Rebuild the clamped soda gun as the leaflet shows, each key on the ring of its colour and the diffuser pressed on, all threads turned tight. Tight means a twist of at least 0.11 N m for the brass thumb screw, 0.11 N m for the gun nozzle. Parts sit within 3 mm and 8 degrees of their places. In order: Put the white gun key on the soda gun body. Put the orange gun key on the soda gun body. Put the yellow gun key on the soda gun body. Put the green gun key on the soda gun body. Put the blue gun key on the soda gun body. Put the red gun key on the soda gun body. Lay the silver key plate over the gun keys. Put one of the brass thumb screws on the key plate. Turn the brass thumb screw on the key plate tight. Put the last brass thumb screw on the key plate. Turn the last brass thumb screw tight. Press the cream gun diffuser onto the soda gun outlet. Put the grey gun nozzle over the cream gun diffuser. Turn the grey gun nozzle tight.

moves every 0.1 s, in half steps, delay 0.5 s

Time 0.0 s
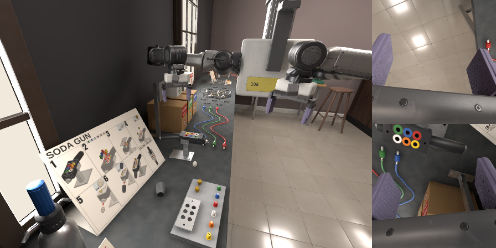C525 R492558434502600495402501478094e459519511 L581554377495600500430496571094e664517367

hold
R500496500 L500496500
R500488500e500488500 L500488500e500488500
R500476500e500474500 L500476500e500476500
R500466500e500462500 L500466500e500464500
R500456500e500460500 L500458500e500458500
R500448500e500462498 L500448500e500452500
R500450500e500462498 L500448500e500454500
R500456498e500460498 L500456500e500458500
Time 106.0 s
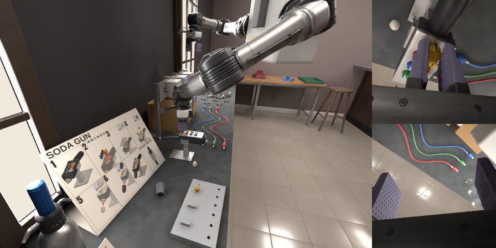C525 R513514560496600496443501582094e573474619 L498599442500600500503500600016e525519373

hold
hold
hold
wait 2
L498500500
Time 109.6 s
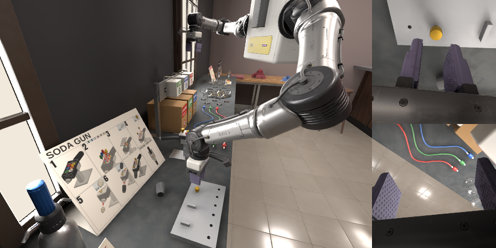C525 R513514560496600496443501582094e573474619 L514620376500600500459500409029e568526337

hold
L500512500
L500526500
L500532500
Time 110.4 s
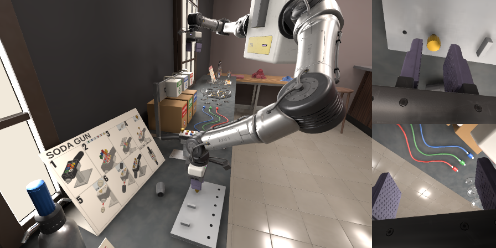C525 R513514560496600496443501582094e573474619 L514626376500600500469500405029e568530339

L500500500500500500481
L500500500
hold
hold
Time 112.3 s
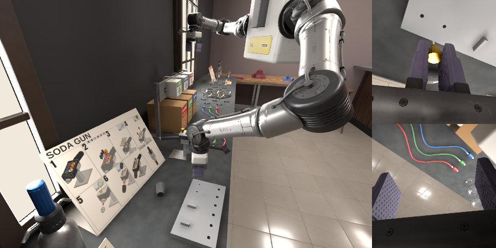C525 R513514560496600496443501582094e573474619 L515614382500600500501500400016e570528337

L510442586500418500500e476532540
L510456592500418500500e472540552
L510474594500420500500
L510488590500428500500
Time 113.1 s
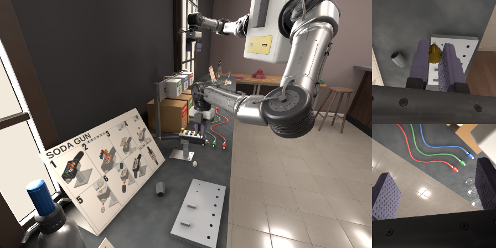C525 R513514560496600496443501582094e573474619 L519589419500600500594500465016e564539348

L500530508500486500500
L500520502e504502502
L500506498500498500500e498498498
L498500498e498498498
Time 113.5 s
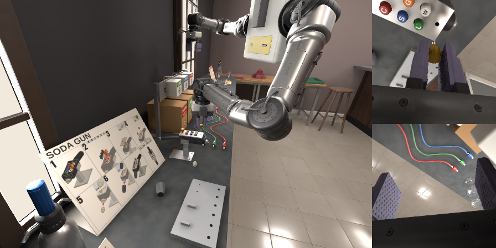C525 R513514560496600496443501582094e573474619 L520590434500600500600500508016e562550363

hold
hold
L502504500
L502508500
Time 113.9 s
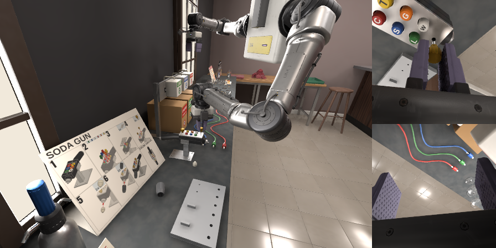C525 R513514560496600496443501582094e573474619 L521595436500600500598500517016e563553367

L502510500
L500510502
L500510500
L500510500
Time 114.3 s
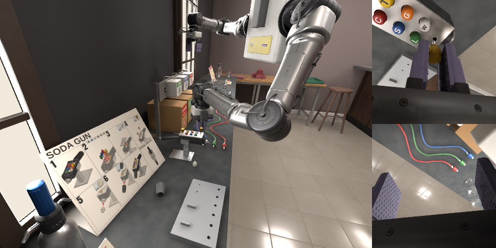C525 R513514560496600496443501582094e573474619 L520595436500600500598500518016e563553367

L500510500
hold
hold
hold
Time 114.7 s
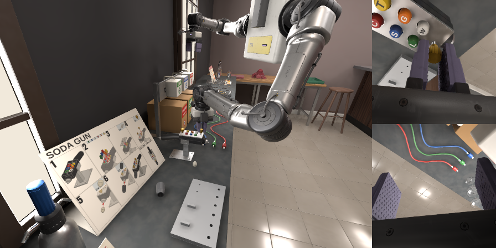C525 R513514560496600496443501582094e573474619 L521598436500600500598500518016e564554367

L500500502500544500500
L500500502500590500500e466468478
L500500502500606500500
L502500502500606500500
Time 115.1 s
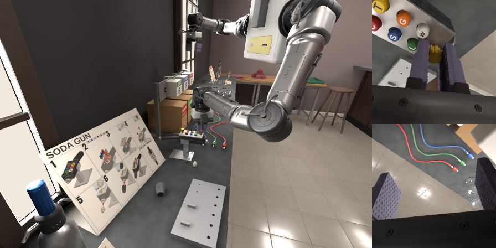C525 R513514560496600496443501582094e573474619 L521599436500600500598500518016e564554367

L502500502500606500500e462462482
L502500502500608500500
L502500502500608500500
L502500502500606500500
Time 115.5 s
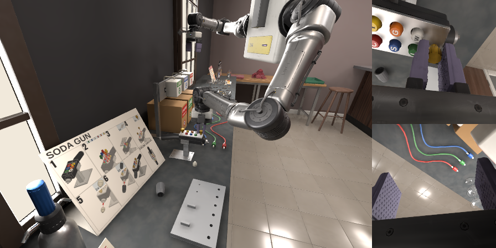C525 R513514560496600496443501582094e573474619 L521599436500600500597500475016e561551365

L502500502500606500500e464462494
L502500502500608498500
L502500500500606498500
L502500500500606500500
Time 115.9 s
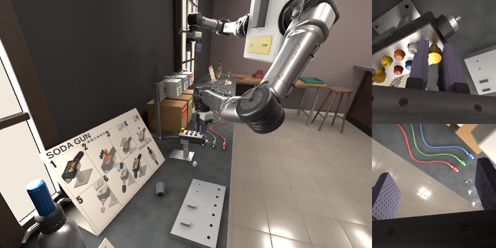C525 R513514560496600496443501582094e573474619 L521599436500600500548500412016e552543362

L502500500500606500500e466462502
L502500502500606500500
L502500500498608500500
L502500500498608500500
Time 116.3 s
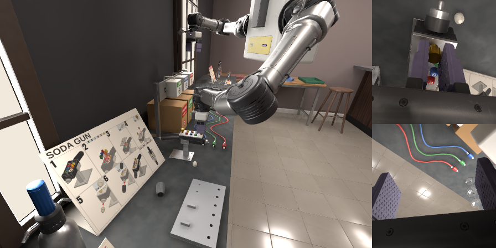C525 R513514560496600496443501582094e573474619 L521599436500600500469500405016e545535360

L502500500500606500500e468460512
L502500500500606500500
L502500500500606500500
L502500500500606500500
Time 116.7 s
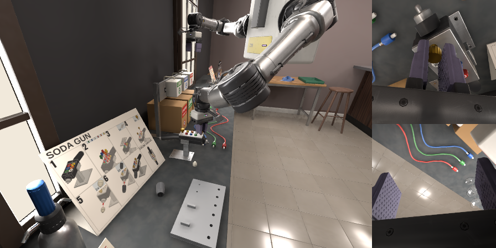C525 R513514560496600496443501582094e573475619 L521599436500600500410500457016e538527360

L502500500498608500500
L502500500498606500500e468458524
L502500500500606500500
L502500500500606500500e480472518
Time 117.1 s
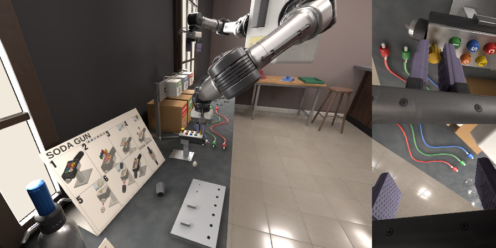C525 R513514560496600496443501582094e573474619 L521599436500600500407500536016e532518363

L502500500500606500500e486480512
L502500500500608500500e496494504
L502500500500608500500e502504500
L502500500500598500510e500500500
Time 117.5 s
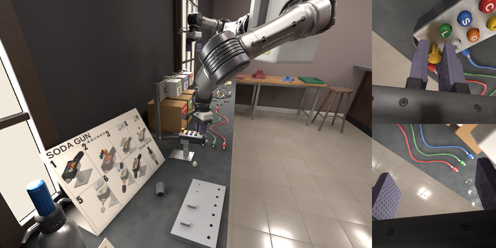C525 R513514560496600496443501582094e573474619 L521599436500600500462500592016e525510367

L502500500500562500506
hold
hold
L498500500498492500500
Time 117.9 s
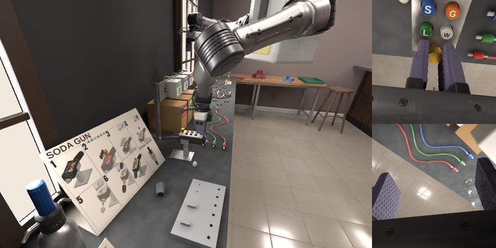C525 R513514560496600496443501582094e573474619 L521599436500600500541500591016e522506369

L498500500500454500500
L500500502500414500500
L500500500500396500500
L498500500500392500500
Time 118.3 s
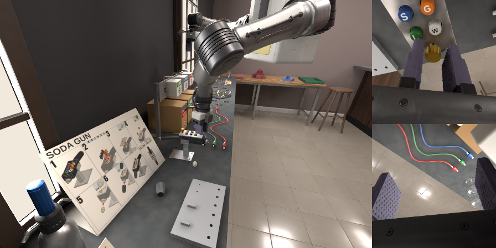C525 R513514560496600496443501582094e573474619 L521599436500600500572500570026e522505370

L500500500500392500500
L500500500500394500500
L500500500500394500500
L500500500500394502500
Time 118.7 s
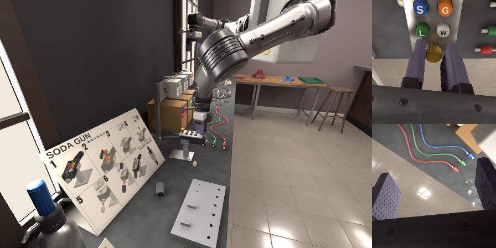C525 R513514560496600496443501582094e573474619 L521599436500600500535500594022e524509367

L500502500500392502500
L500502500500392500500
L500500500500392500500e526532496
L500500500500394500500
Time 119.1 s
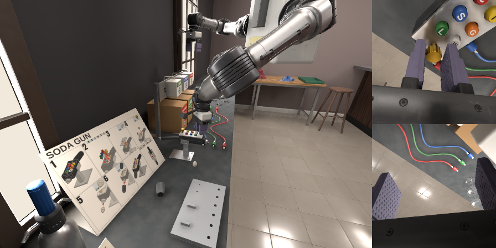C525 R513514560496600496443501582094e573474619 L521599436500600500456500590022e531518363

L500500500500394500500
L502500500500392500500
L500500500500392500500
L500500500500394500500
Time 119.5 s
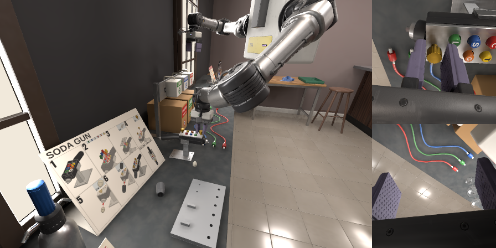C525 R513514560496600496443501582094e573474619 L521599436500600500404500529022e538527361

L500500500500394502500e530532504
L500502502500392502500
L500502500500392500500
L500500500502394500500
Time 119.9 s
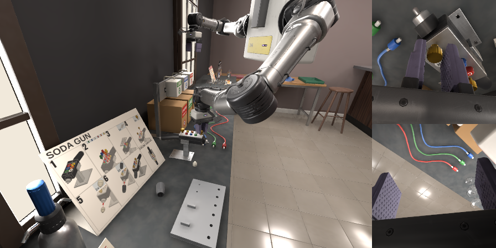C525 R513514560496600496443501582094e573474619 L521599436500600500414500450022e545534360

L500500500500394500500e534532512
L500500500500394500500
L500500502500392500500
L500500502500392500500
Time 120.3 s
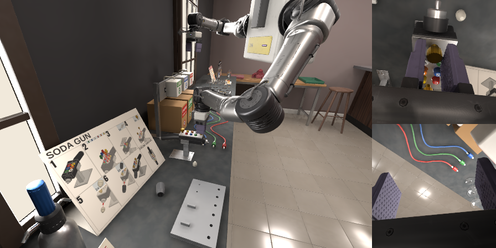C525 R513514560496600496443501582094e573475619 L521599436500600500478500403022e552542362

L500500500500394502500e540534526
L500500500500394502500
L500500500500392500500e540534532
L500502500500400500500
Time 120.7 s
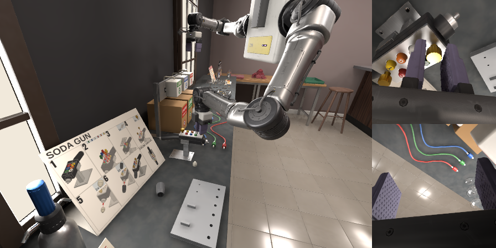C525 R513514560496600496443501582094e573474619 L521599436500600500555500417022e560550365

L500500500500438500500
hold
hold
L498500500500502500489
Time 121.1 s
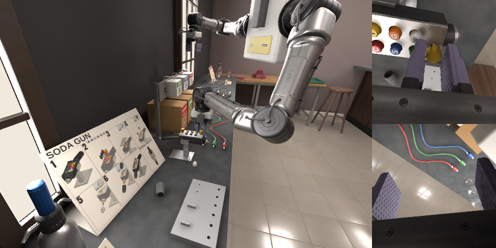C525 R513514560496600496443501582094e573474619 L521599436500600500599500484022e569558370

hold
L500500500
hold
hold
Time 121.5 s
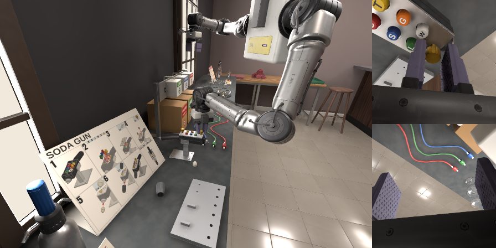C525 R513514560496600496443501582094e573474619 L521599436500600500598500522022e575563375

hold
L502500500500500500493
hold
hold
